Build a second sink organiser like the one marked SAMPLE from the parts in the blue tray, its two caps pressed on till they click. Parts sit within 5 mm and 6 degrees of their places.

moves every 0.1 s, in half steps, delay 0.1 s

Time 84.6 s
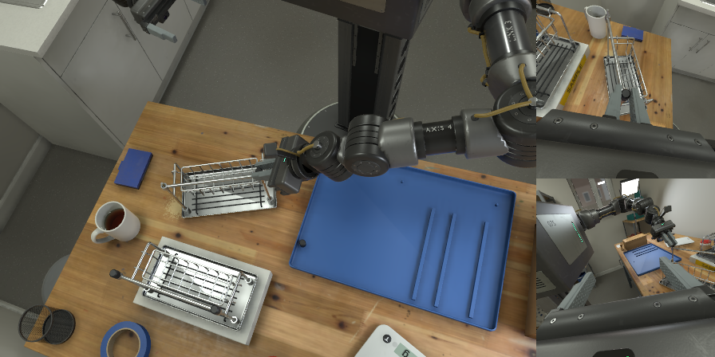C564 R429680436584507446446503416110e394708526 L463710350426563522529501596015e576650332

hold
L502506500
L502496500
L500494500
hold
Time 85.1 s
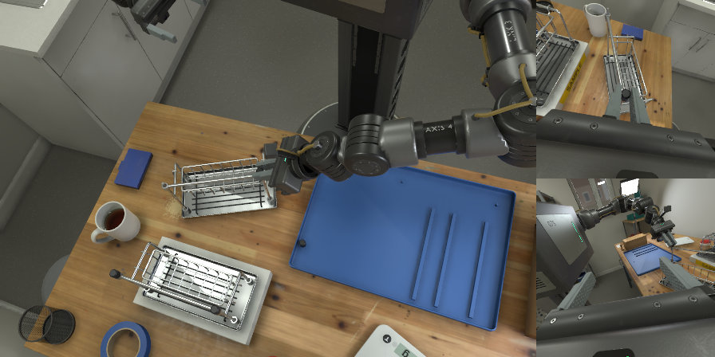C564 R429681436584507446446503416110e394708526 L463710350427564522529500596015e576649332

hold
hold
hold
hold
hold
L502500500500500500519
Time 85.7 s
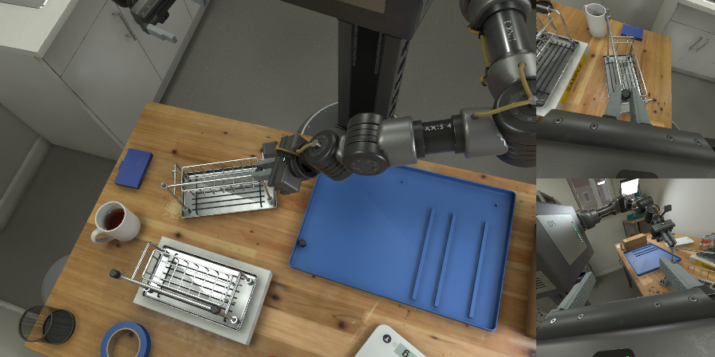C564 R429681436584507446446503416110e394708526 L463709350427564522529500596015e575649332

L502502500
hold
hold
L500502500
hold
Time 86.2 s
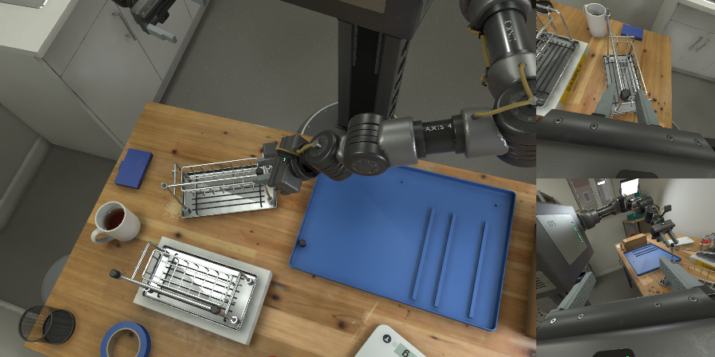C564 R429681436584507446446503416110e394708526 L463710350427564522529500596034e575649332

hold
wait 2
L512480496
L524466492e530474502
L532478482e534482501
L536514473502500500500e532506500
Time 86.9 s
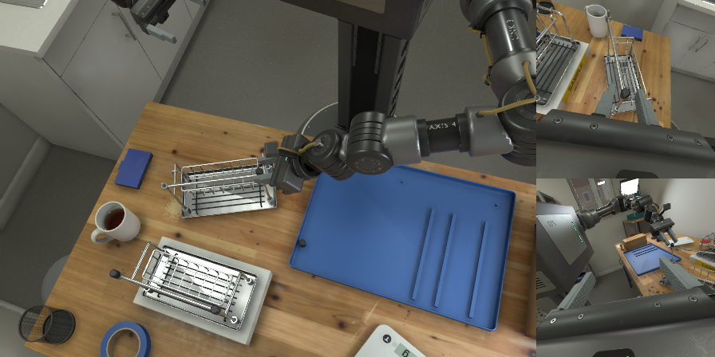C564 R428681436584507446446503416110e394708526 L465707349427564522529500596034e578647332

L541552451e534530497
L549578431502502502500
L561594417500504500500
L565594415500506500500
L563594415498506500500
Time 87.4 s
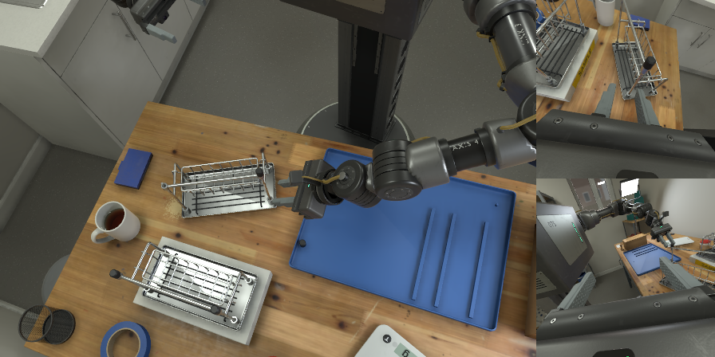C564 R428681436584507446446503416110e394708526 L476719337427564524530499595034e586654332

L555596421498506500500
L535590441
L515576464
L502546486500502500500
hold
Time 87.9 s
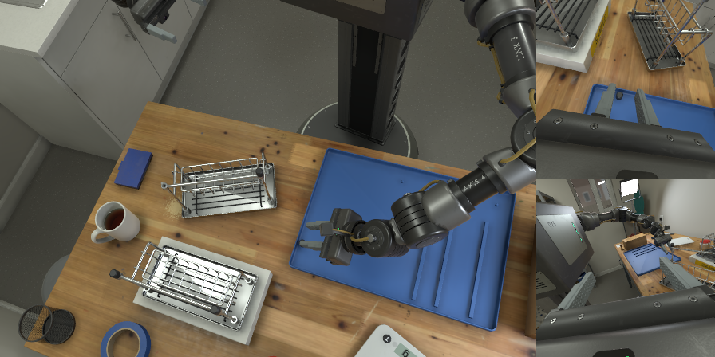C564 R429681436584507446446503416110e394708526 L487740321428564526534500594034e588666332

hold
hold
hold
L494518500
L488536502
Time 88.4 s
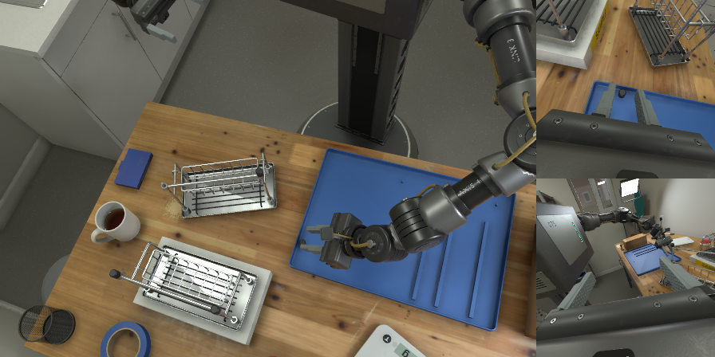C564 R429681436584507446446503416110e394708526 L487742321428564527534500594034e587667332

L482550506
L480546506498498500500
L484538504
L490528504
L494514502500500500500
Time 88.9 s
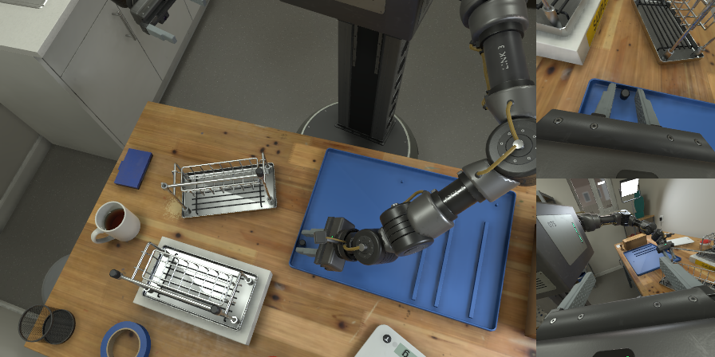C564 R429681436584507446446503416110e394708526 L483752322428564526534500594034e582674333

hold
hold
hold
L502478500
L502458500
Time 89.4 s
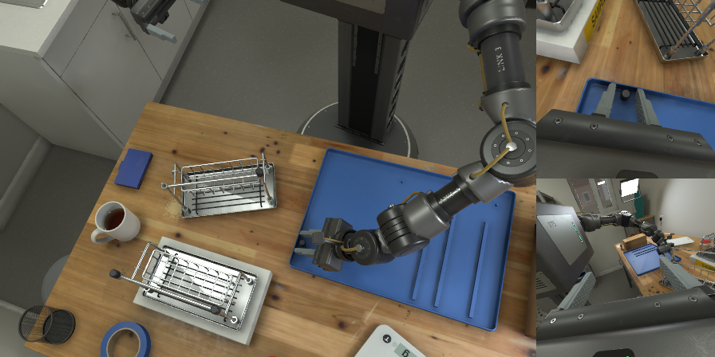C564 R429681436584507446446503416110e394708526 L482754322428564526534500594034e581675333

L506444498
L514450498
L522464492
L526478490
L520490492
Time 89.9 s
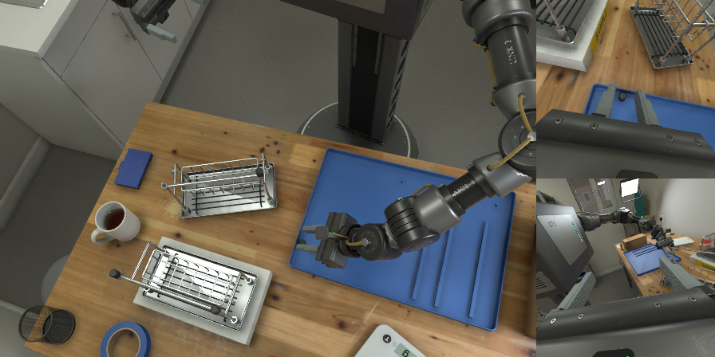C564 R429681436584507446446503416110e394708526 L485743321428564526534500594034e585668332

hold
L502500500
hold
hold
L494516502
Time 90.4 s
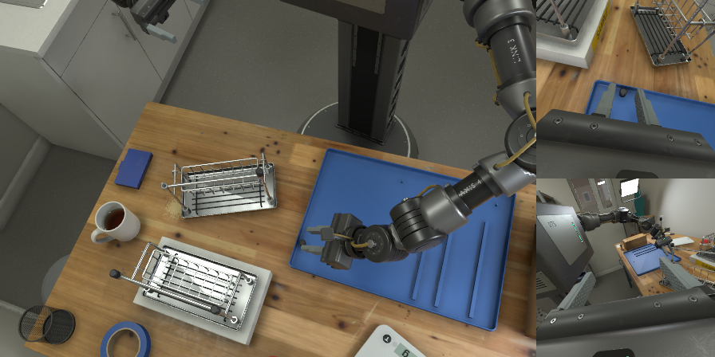C564 R429681436584507446446503416110e394708526 L487742320428564526534500594034e587667332

L486534506
L480550508
L480548506
L484540506e474518502
L488528504e480512502
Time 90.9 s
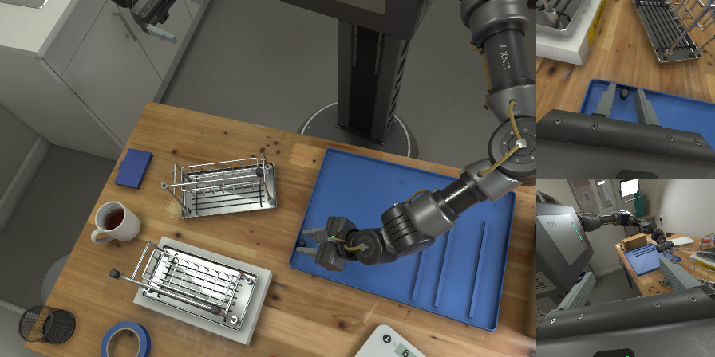C564 R429681436584507446446503416110e394708526 L483751321428564526534500594034e583673333

L494514502
hold
hold
L500480502
L502460500
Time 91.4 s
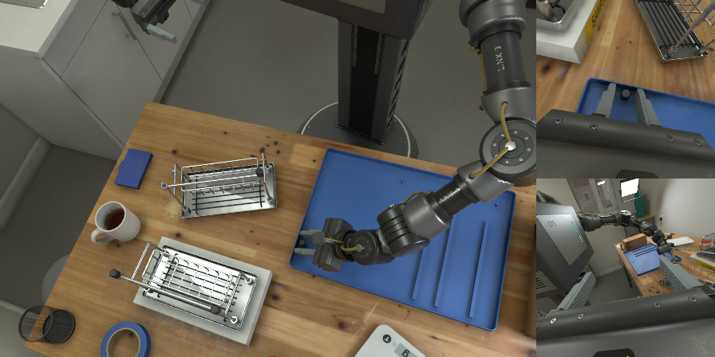C564 R429681436584507446446503416110e394708526 L482754322428564526534500594034e580674333

L506444498
L516446496
L522460492
L526478490
L518494492
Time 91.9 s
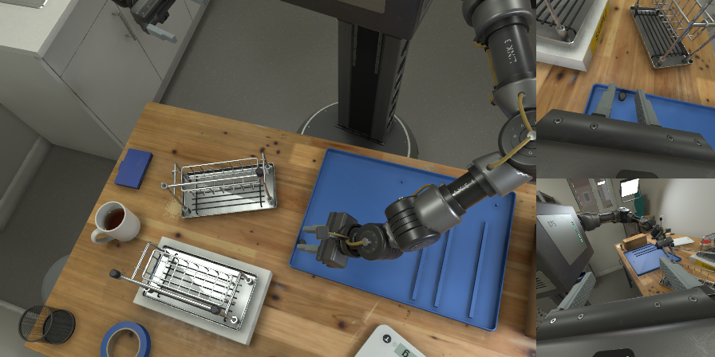C564 R429681436584507446446503416110e394708526 L485743321428564525534500594034e585667332

L508498498
hold
hold
L494518502
L488536504
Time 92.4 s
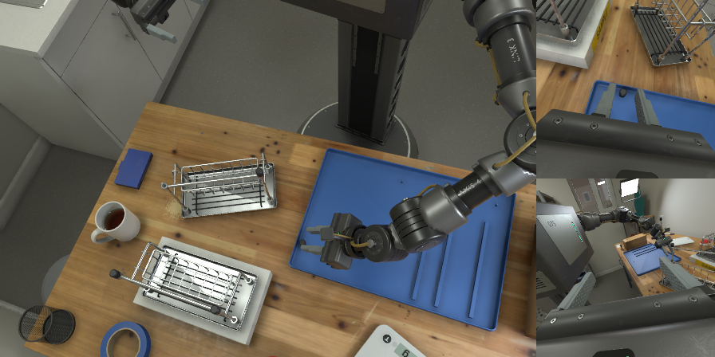C564 R429681436584507446446503416110e394708526 L487742320428564526534500594034e587666332

L482548508
L480546506
L484540506
L488528506500500500500
L494514504
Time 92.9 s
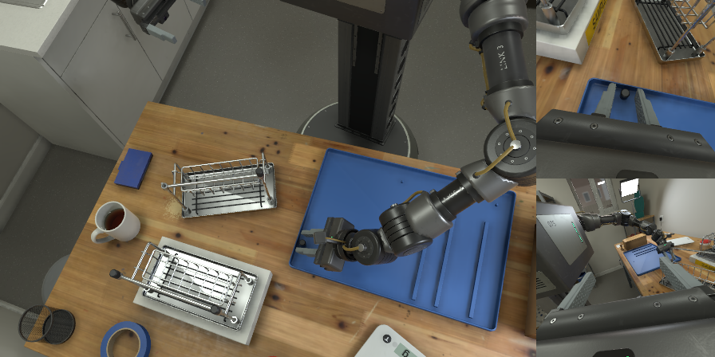C564 R429681436584507446446503416110e394708526 L483753322428564526534500594034e582673333

hold
hold
hold
L500480500
L502460500
L508444496500500498500
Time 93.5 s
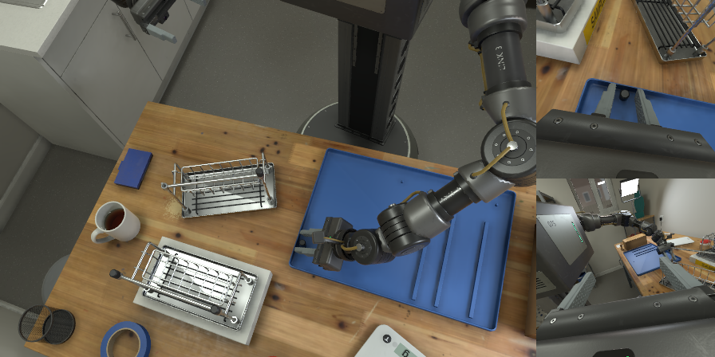C564 R429681436584507446446503416110e394708526 L482752322428564526534500594034e581674333

L516446494498500498500
L522460492
L524478492500500502500
L518492494
L508498496
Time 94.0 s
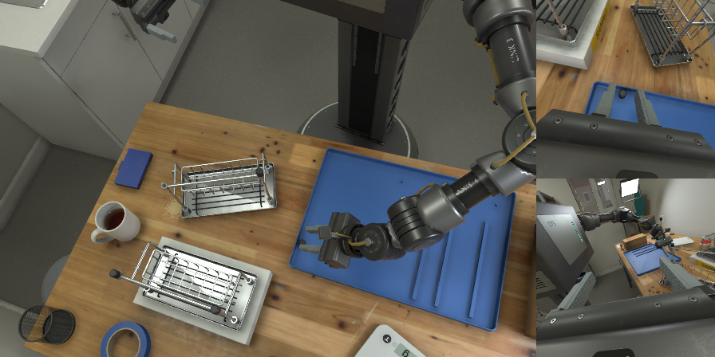C564 R429681436584507446446503416110e394708526 L487743321428565525534501594034e586667332

L502500500502502500500
L500500500
hold
hold
L494518502
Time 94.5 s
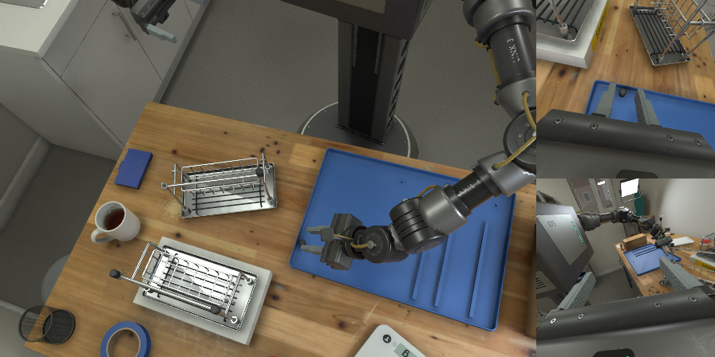C564 R429681436584507446446503416110e394708526 L487742320428564527535500594034e587667332

L486534504
L480548508
L478548508
L484540506
L488528504
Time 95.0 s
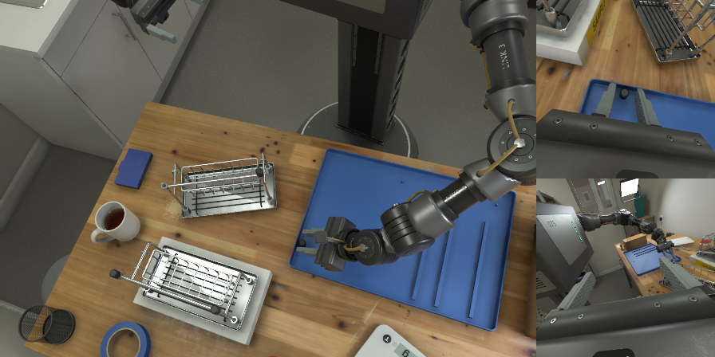C564 R429681436584507446446503416110e394708526 L483751322428564527535500594034e582672333

L494514500
L498506502
hold
hold
L500478500
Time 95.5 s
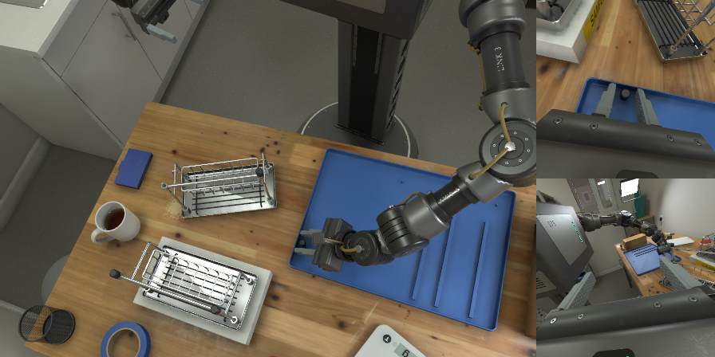C564 R429681436584507446446503416110e394708526 L482754322428564527535500594034e580675333

L502458500
L506442498
L516448496502500498500
L522462492500500500500
L526478490
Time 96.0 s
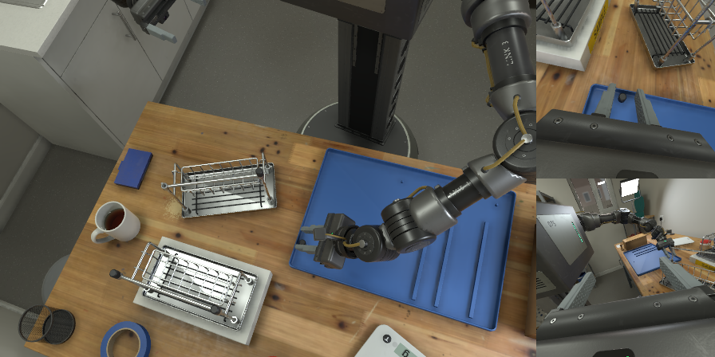C564 R429681436584507446446503416110e394708526 L484744321428565527534499594034e583669332

L520492492
hold
hold
hold
L492518504
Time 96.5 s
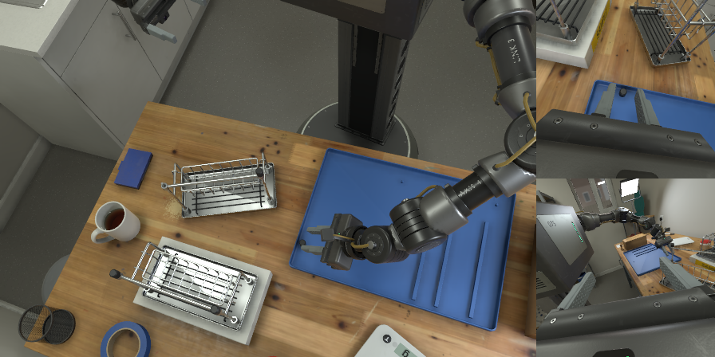C564 R429681436584507446446503416110e394708526 L487742320428564526534500594034e587667332

L486536506
L482550508
L480550506
L482540504
L488528506
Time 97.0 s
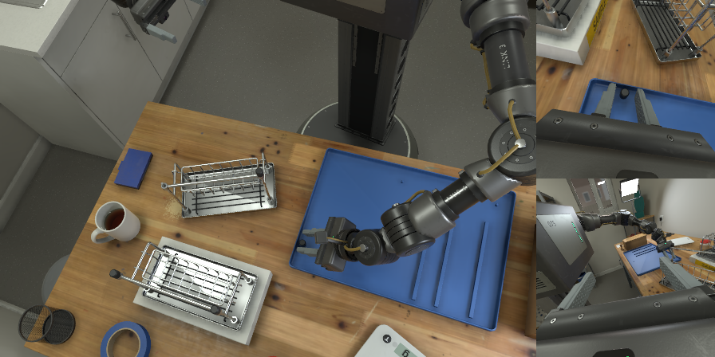C564 R429681436584507446446503416110e394708526 L483751322428564527535500594034e583672333

L494514502
hold
L500500500
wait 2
L500500500500500500466
hold
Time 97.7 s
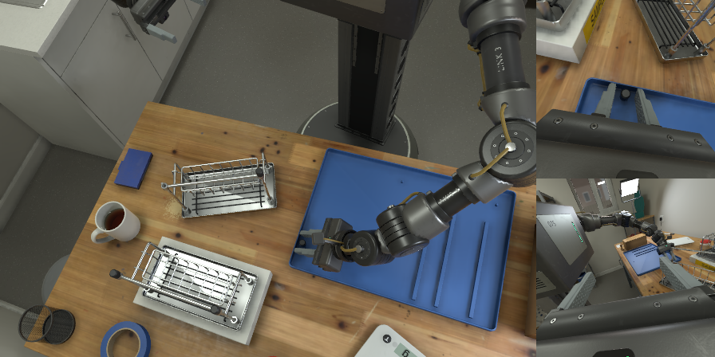C564 R429681436584507446446503416110e394708526 L482754322428564526534500594034e580675333

hold
hold
hold
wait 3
L498472500
L492444502
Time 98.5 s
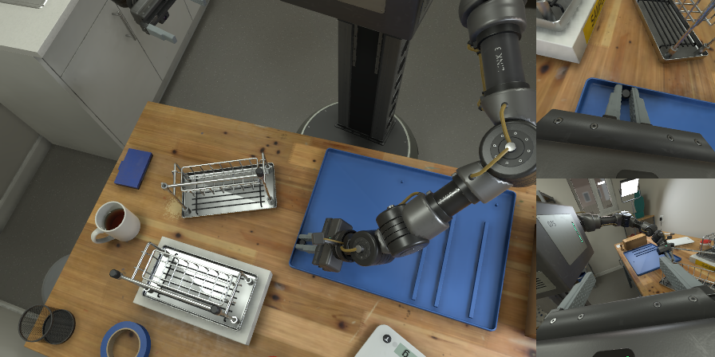C564 R429681436584507446446503416110e394708526 L482754322428564527534500594014e580675333

L470414508498500500500e494440492
L446404519
L420402525
L404408531
L398416534500498500500
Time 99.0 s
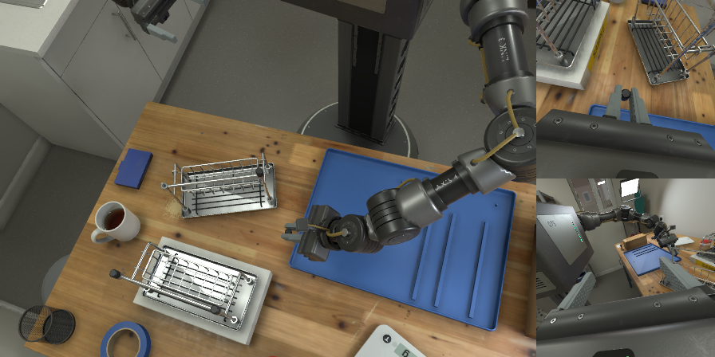C564 R429681436584507446446503416110e394708526 L473736325428564526534500594014e577663332

L395418536
L395422538498496500500
L393426538
L391426540500496500500
L391428540500496500500
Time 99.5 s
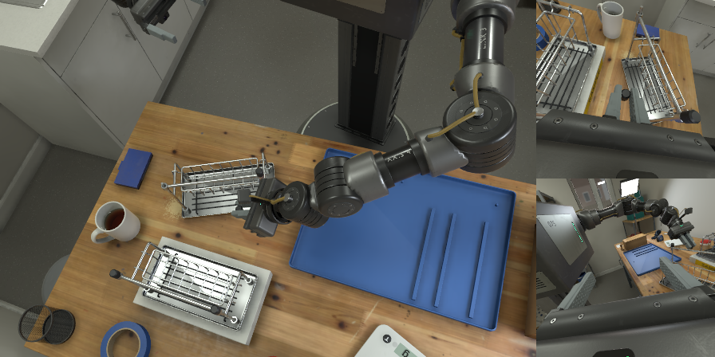C564 R429681436584507446446503416110e394708526 L448716333428565524533501594014e558654334

L391434542500494500500
L393446544500494502500
L409474537
L428498527
L458508515
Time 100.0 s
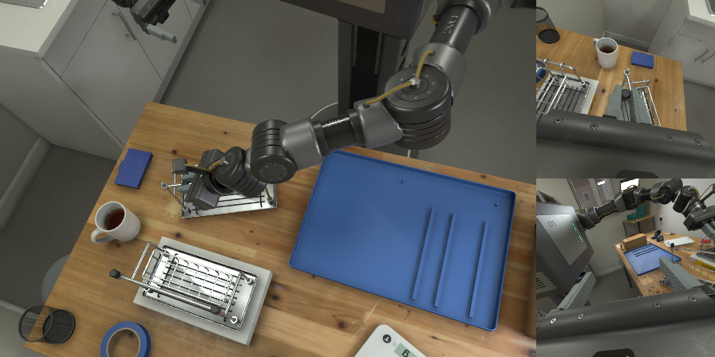C564 R429681436584507446446503416110e394708526 L422703343427565522529500596014e535648344

hold
L500500498500498500500
hold
hold
L484502506
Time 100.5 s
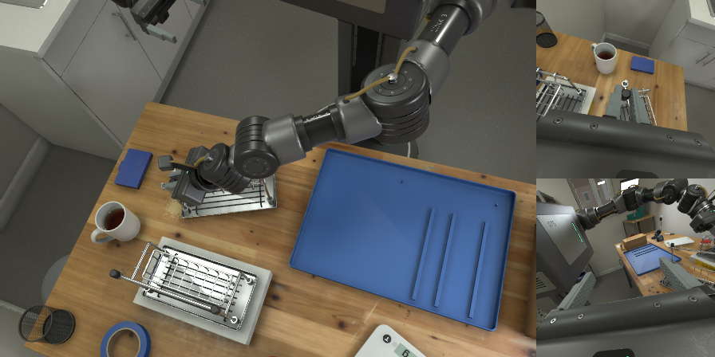C564 R429681436584507446446503416110e394708526 L417704344427564522528500596014e529649347

L468504510
L460506513
L466504511
L474504508
L482504506
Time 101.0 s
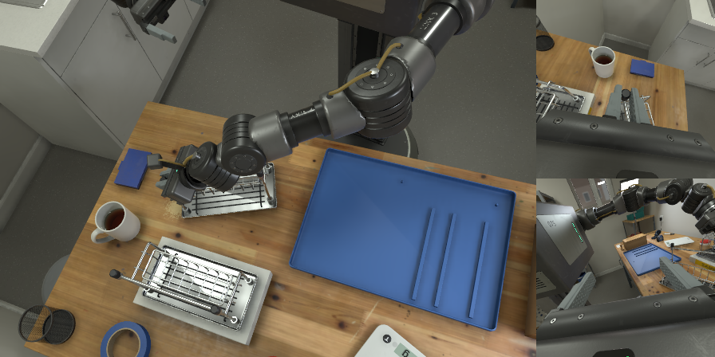C564 R428681436584507446446503416110e394708526 L411705346427565522529500596014e523650351

L492506502
L496506502
L500512498
L500518500
L502520500
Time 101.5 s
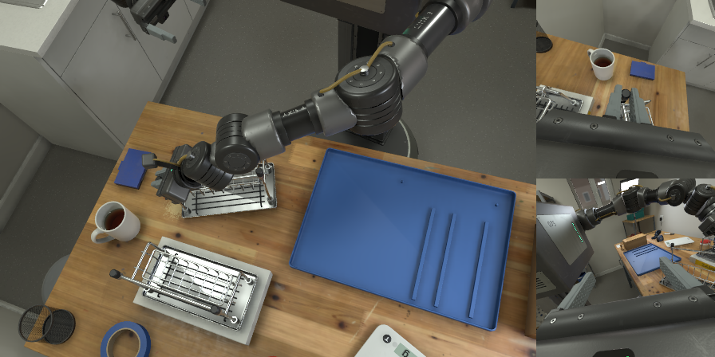C564 R429681436584507446446503416110e394708526 L408706347427565522529500596014e520652353

L502516500
L502516498
L500518500
L500518500
L502522500
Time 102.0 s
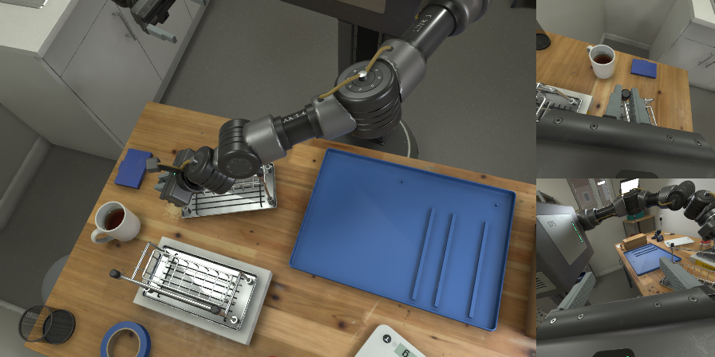C564 R429681436584507446446503416110e394708526 L408710347426564521529501596014e520654353

hold
L500522500
hold
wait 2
L500508500
L500498500
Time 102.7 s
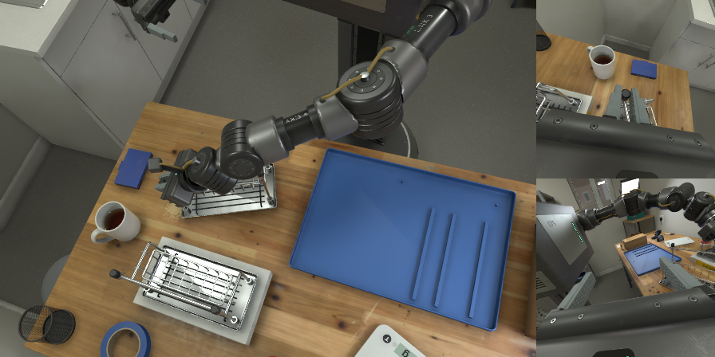C564 R429680436584507446446503416110e394708526 L408710347426563521528501596014e520655353

L498494500
hold
hold
hold
hold
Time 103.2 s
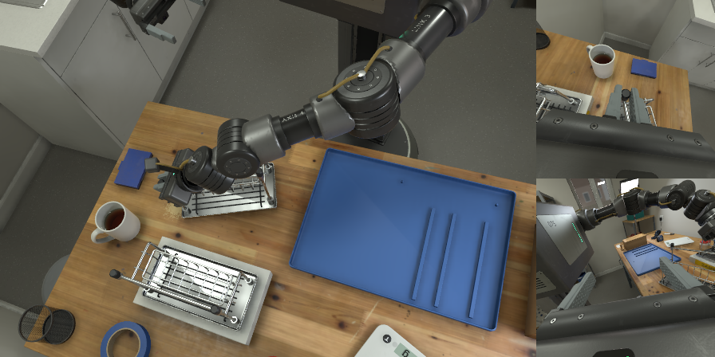C564 R428681436584507446446503416110e394708526 L408710347427565522529500596014e520654353

hold
hold
L502502500500500500520
L502504500
hold
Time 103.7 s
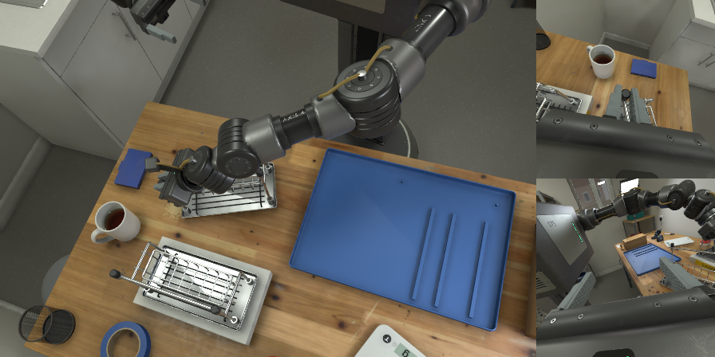C564 R428681436584507446446503416110e394708526 L408710347427565522529500596019e520654353

hold
hold
hold
hold
L512482498
L526462494
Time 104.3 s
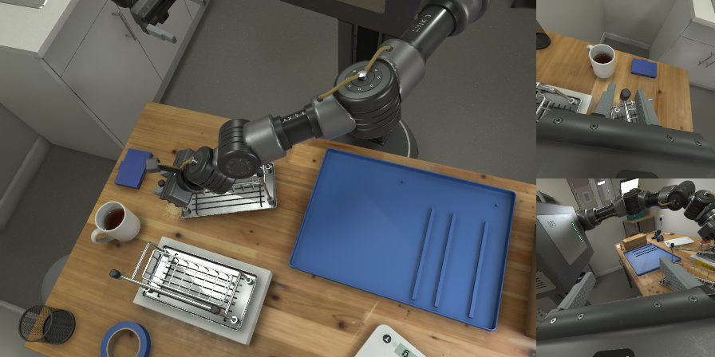C564 R429681436584507446446503416110e394708526 L408710347427565522529500596034e520654353

L546442485
L560434481
L570432479
L572434479
L562442483
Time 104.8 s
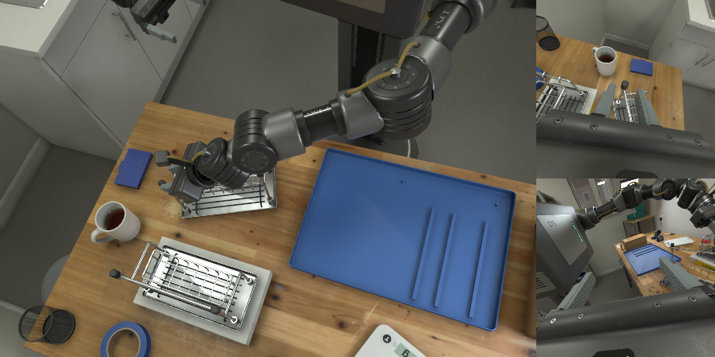C564 R429681436584507446446503416110e394708526 L419698344427565521528501596034e532645346

L546456487
L526476494
hold
hold
hold
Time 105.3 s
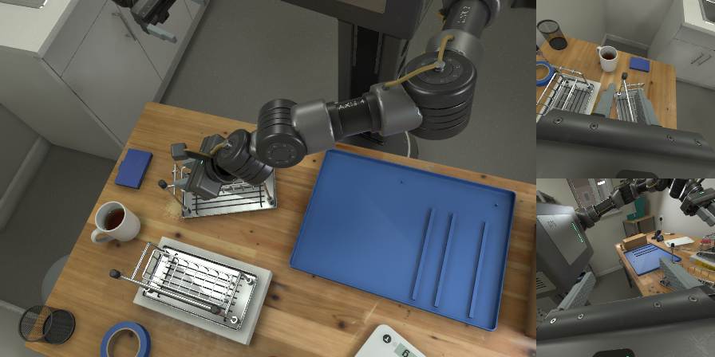C564 R429681436584507446446503416110e394708526 L429689341427565521528501596034e542639342

hold
hold
hold
hold
hold
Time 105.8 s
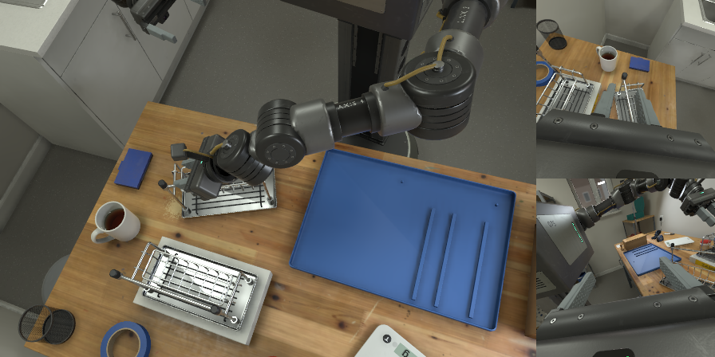C564 R429681436584507446446503416110e394708526 L429689341427565522528500596034e542639342

hold
hold
hold
hold
hold
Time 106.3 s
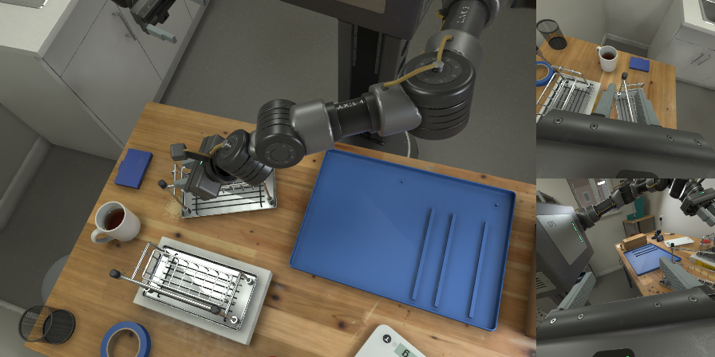C564 R429681436584507446446503416110e394708526 L428689341427565522528500596034e542639342

done
